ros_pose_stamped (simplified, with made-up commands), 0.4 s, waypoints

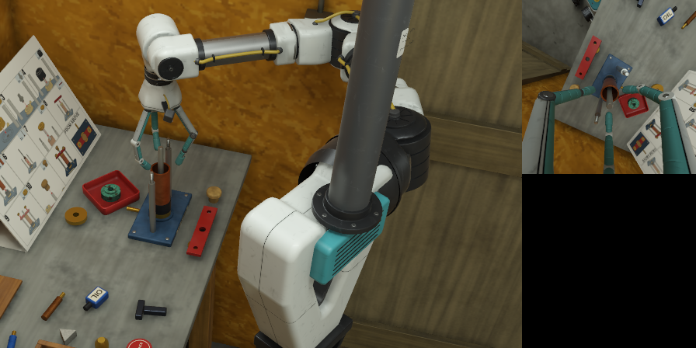R 557 -238 1000, 0 0 -100, 88 47 0, 61, tips 0 -37 199, 32 18 199, -32 18 200. Base. Camera -365 636 2078, 45 -60 -66, -76 -65 8
pose: {position: {x: 0.5574, y: -0.2380, z: 1.0002}, orientation: {x: 0.513, y: 0.859, z: -0.001, w: 0.000}}
gripper: {position: 0.0611}
thumb: {thumb_x: 0.0000, thumb_y: -0.0371, thumb_z: 0.1992}
index: {index_x: 0.0320, index_y: 0.0183, index_z: 0.1995}
middle: {middle_x: -0.0320, middle_y: 0.0183, middle_z: 0.1996}
base: {forward: 0.0000, left: 0.0000, turn_left: 0.000}

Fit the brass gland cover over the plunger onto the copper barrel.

pose: {position: {x: 0.5744, y: -0.2191, z: 1.0588}, orientation: {x: 0.511, y: 0.860, z: 0.000, w: 0.002}}
gripper: {position: 0.0616}
thumb: {thumb_x: 0.0000, thumb_y: -0.0368, thumb_z: 0.1992}
index: {index_x: 0.0330, index_y: 0.0187, index_z: 0.1995}
middle: {middle_x: -0.0319, middle_y: 0.0183, middle_z: 0.1995}
base: {forward: -0.0003, left: -0.0004, turn_left: 0.000}
